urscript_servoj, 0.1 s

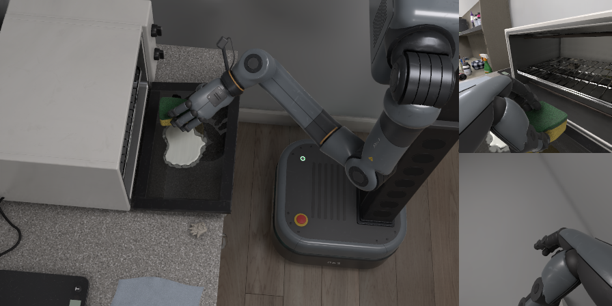R joints 13 16 -12 143 7 -53 80, 533 -111 1385, 58 80 -14, 77 -48 43, 96, tips 17 -13 122, 29 106 124, 6 107 125, -18 107 121. L joints 1 13 -42 104 -47 -79 118, 542 128 976, 60 -11 -79, -44 -87 -22, 42, tips 17 -18 124, 26 -74 124, 6 -78 125, -15 -73 121. Torso joints 785. Camera 419 884 2312, 0 -44 -90, -100 -8 4
servoj([0.2289, 0.2787, -0.2012, 2.5044, 0.1216, -0.9171, 1.3908]) # right
rq_move(0) # right
set_thumb([0.017, -0.013, 0.122]) # right
set_index([0.029, 0.106, 0.124]) # right
set_middle([0.006, 0.107, 0.125]) # right
set_ring([-0.018, 0.107, 0.121]) # right
servoj([0.0181, 0.2313, -0.7253, 1.8090, -0.8258, -1.3787, 2.0658]) # left
rq_move(144) # left
set_thumb([0.017, -0.018, 0.124]) # left
set_index([0.026, -0.074, 0.124]) # left
set_middle([0.006, -0.078, 0.125]) # left
set_ring([-0.015, -0.073, 0.121]) # left
set_torso([0.785])

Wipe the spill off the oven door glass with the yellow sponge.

servoj([0.2305, 0.2774, -0.2042, 2.5037, 0.1186, -0.9179, 1.3912]) # right
servoj([0.0974, 0.2234, -0.8225, 1.7360, -0.8014, -1.4511, 2.1457]) # left
rq_move(184) # left
set_thumb([0.017, -0.024, 0.123]) # left
set_index([0.026, -0.072, 0.124]) # left
set_middle([0.006, -0.074, 0.124]) # left
set_ring([-0.015, -0.071, 0.121]) # left
